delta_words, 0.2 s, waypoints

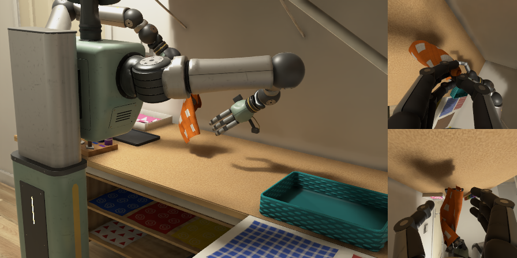R 119 445 1592, -63 62 47, -57 4 -82, 73, tips 0 -46 145, 23 44 146, 0 44 146, -23 44 147. L -16 301 1703, 66 75 -5, 74 -67 -7, 0, tips 0 5 144, 23 3 144, 0 -12 147, -23 4 144. Base. Camera 1373, 1 28 96, 100 -3 0

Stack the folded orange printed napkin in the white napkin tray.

R left 4 up 2 ccw 3 tipleft 2 close 1t500500500i500500500m500500500r500500500 L away 1 tipnear 1 cw 6t500491495i500500500m500510496r500499500 B500500500
